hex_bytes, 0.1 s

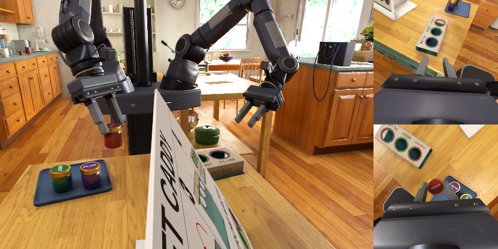R -176 196 572, 38 90 -20, -47 0 -88, 42. L 175 226 718, -62 61 -48, -61 -1 79, 37. Camera 1131, 0 32 95, 100 -1 0

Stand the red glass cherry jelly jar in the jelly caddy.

8F677088B83D807778B53800800800800800800A8C
